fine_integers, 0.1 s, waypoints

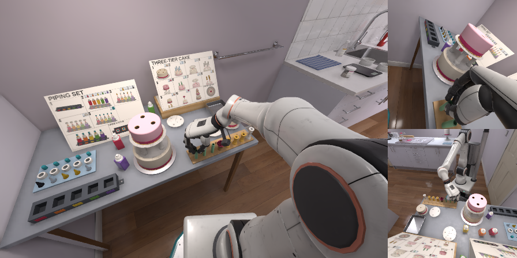R 441 119 884, 0 0 -100, 31 95 0, 5, tips 22 54 175, 33 80 178, 9 80 177, -14 58 82, -30 58 74. Base. Camera 21 153 1460, 70 -3 -72, -5 -100 0
44091,11933,88369,4918,30993,-15,494,2216,5366,17549,3323,7954,17751,911,8027,17673,-1368,5820,8186,-3047,5838,7427,0,0,0

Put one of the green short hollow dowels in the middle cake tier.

44204,12553,97373,5054,30969,-17,0,2219,6245,17259,3226,7502,17605,890,7682,17541,-1478,6032,7927,-3049,5901,7228,79,2,3
